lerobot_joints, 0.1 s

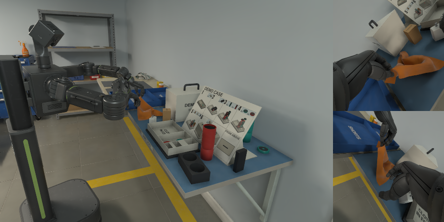R joints 72 68 -71 133 56 -67 61, 468 -188 915, 5 15 -99, 99 15 7, 44, tips 13 11 104, 18 67 105, 4 68 105, -10 68 102, -23 70 91. L joints 91 15 -91 82 64 -52 40, 606 -78 928, 11 -8 -99, -79 59 -14, 0, tips 13 -35 105, 17 -47 105, 4 -45 107, -10 -40 103, -23 -41 92. Torso joints 627. Base. Camera -160 -1262 1357, 61 71 -36, 77 -64 3
{"right_j1.pos": 71.6, "right_j2.pos": 68.3, "right_j3.pos": -70.5, "right_j4.pos": 132.6, "right_j5.pos": 55.8, "right_j6.pos": -66.8, "right_j7.pos": 61.5, "right_grip.pos": 55, "right_thumb_x.pos": 12.7, "right_thumb_y.pos": 11.0, "right_thumb_z.pos": 104.4, "right_index_x.pos": 17.7, "right_index_y.pos": 67.4, "right_index_z.pos": 105.1, "right_middle_x.pos": 3.8, "right_middle_y.pos": 68.1, "right_middle_z.pos": 105.4, "right_ring_x.pos": -10.3, "right_ring_y.pos": 68.2, "right_ring_z.pos": 102.4, "right_little_x.pos": -22.8, "right_little_y.pos": 69.9, "right_little_z.pos": 91.4, "left_j1.pos": 91.0, "left_j2.pos": 15.1, "left_j3.pos": -90.7, "left_j4.pos": 82.1, "left_j5.pos": 64.0, "left_j6.pos": -52.1, "left_j7.pos": 39.8, "left_grip.pos": 0, "left_thumb_x.pos": 12.8, "left_thumb_y.pos": -35.3, "left_thumb_z.pos": 105.1, "left_index_x.pos": 17.3, "left_index_y.pos": -46.9, "left_index_z.pos": 104.7, "left_middle_x.pos": 3.8, "left_middle_y.pos": -44.6, "left_middle_z.pos": 106.7, "left_ring_x.pos": -10.5, "left_ring_y.pos": -39.7, "left_ring_z.pos": 102.6, "left_little_x.pos": -23.2, "left_little_y.pos": -41.2, "left_little_z.pos": 91.7, "t1.pos": 626.9, "forward.pos": 0.0, "left.pos": 0.0, "turn_left.pos": 0.0}

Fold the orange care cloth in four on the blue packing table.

{"right_j1.pos": 83.9, "right_j2.pos": 69.1, "right_j3.pos": -85.2, "right_j4.pos": 134.1, "right_j5.pos": 51.2, "right_j6.pos": -68.9, "right_j7.pos": 71.5, "right_grip.pos": 55, "right_thumb_x.pos": 12.7, "right_thumb_y.pos": 10.2, "right_thumb_z.pos": 104.0, "right_index_x.pos": 17.6, "right_index_y.pos": 67.3, "right_index_z.pos": 105.0, "right_middle_x.pos": 3.8, "right_middle_y.pos": 68.0, "right_middle_z.pos": 105.4, "right_ring_x.pos": -10.3, "right_ring_y.pos": 68.2, "right_ring_z.pos": 102.4, "right_little_x.pos": -22.7, "right_little_y.pos": 69.9, "right_little_z.pos": 91.3, "left_j1.pos": 90.9, "left_j2.pos": 15.1, "left_j3.pos": -90.7, "left_j4.pos": 82.1, "left_j5.pos": 63.9, "left_j6.pos": -52.0, "left_j7.pos": 39.9, "left_grip.pos": 0, "left_thumb_x.pos": 14.8, "left_thumb_y.pos": -58.9, "left_thumb_z.pos": 94.5, "left_index_x.pos": 16.8, "left_index_y.pos": -37.5, "left_index_z.pos": 100.9, "left_middle_x.pos": 3.9, "left_middle_y.pos": -35.8, "left_middle_z.pos": 102.4, "left_ring_x.pos": -10.5, "left_ring_y.pos": -39.8, "left_ring_z.pos": 102.5, "left_little_x.pos": -22.9, "left_little_y.pos": -41.4, "left_little_z.pos": 91.8, "t1.pos": 628.1, "forward.pos": 0.1, "left.pos": -0.1, "turn_left.pos": 0.0}
